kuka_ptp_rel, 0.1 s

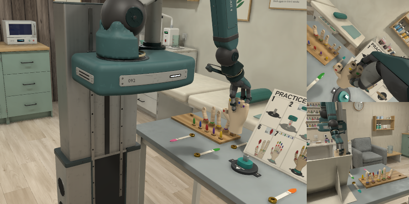R joints -90 46 119 -21 0, 43 514 224, 0 0 -100, 0 100 0, 24, tips 15 27 124, 21 65 125, 5 66 125. Torso joints 870. Base. Camera 771 -391 587, -78 54 -31, 56 83 5

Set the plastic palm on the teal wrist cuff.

GRIP(8.9)
SET_base({forward 14.9, left 0.0, turn_left -0.01})
